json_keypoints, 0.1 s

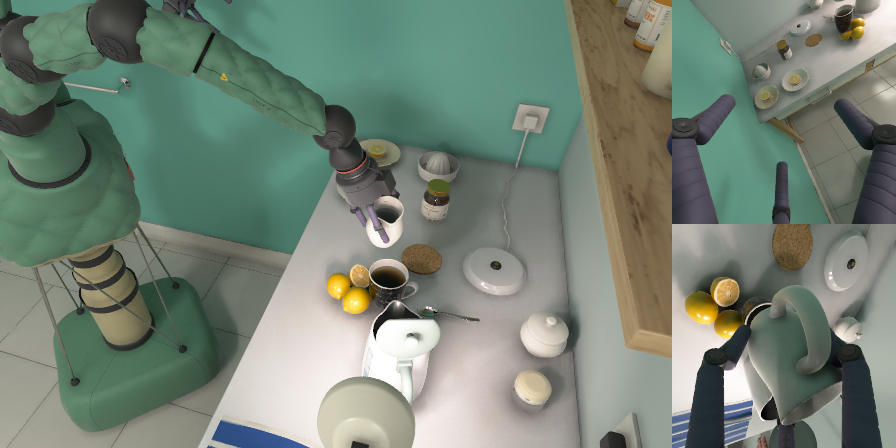R 591 -629 218, 36 -20 -91, 93 10 35, 73. L 501 32 417, 52 -70 -50, -79 -61 2, 102. Camera 169 -1190 869, 35 64 -69, 88 -48 1
{"right": {"points": [547.2, -605.0, 326.8, 547.5, -634.2, 201.5, 633.8, -624.8, 233.7]}, "left": {"points": [438.6, 115.7, 476.1, 452.2, -5.1, 418.1, 549.2, 69.0, 415.1]}}

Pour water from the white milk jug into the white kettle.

{"right": {"points": [541.8, -637.4, 330.0, 546.6, -658.9, 204.8, 623.7, -666.0, 237.1]}, "left": {"points": [438.4, 115.8, 476.0, 452.0, -5.0, 418.2, 549.0, 69.0, 415.2]}}
